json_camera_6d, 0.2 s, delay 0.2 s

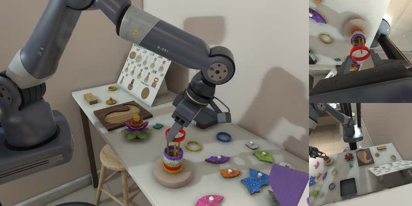R 60 80 578, -36 73 58, -50 37 -78, 58. Base. Camera 1286, 0 -90 -44
{"arm": {"position": [0.060, 0.080, 0.578], "rotation": [0.788, 0.569, -0.233, -0.501, 0.374, -0.780], "gripper": 0.058}, "base": [0.000, 0.000, 0.000]}

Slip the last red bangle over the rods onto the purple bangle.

{"arm": {"position": [0.057, 0.088, 0.583], "rotation": [0.788, 0.569, -0.233, -0.501, 0.374, -0.780], "gripper": 0.052}, "base": [0.000, 0.000, 0.000]}
